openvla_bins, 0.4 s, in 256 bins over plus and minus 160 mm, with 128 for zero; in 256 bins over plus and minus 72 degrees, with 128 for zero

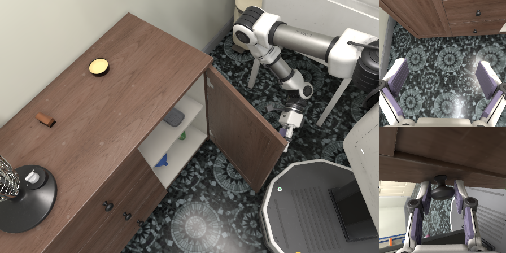R 336 75 1028, -32 95 2, -14 -7 99, 34. L -38 471 619, -62 9 78, 58 -61 54, 96. Camera 1638, -8 -44 -90

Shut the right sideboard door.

78 159 117 131 136 144 1 128 128 128 128 128 128 255
